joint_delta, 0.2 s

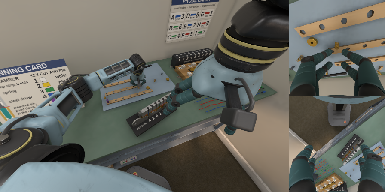R joints 128 29 -81 115 132 -98 2, 282 -43 365, 0 0 -100, 0 100 0, 112, tips 19 -66 131, 19 66 131, -19 66 131, -19 -66 131. L joints 64 35 -66 73 -130 82 151, 628 260 58, 30 15 -94, -45 89 0, 22, tips 18 19 131, 19 -19 131, -19 -19 130, -19 19 131. Torso joints 728. Base. Head 20 50. Camera 126 27 573, 60 22 -77, 34 -94 0

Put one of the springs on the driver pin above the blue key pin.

L486495494488488477503499t500500500i500500500m500500500r500500500 B500500500
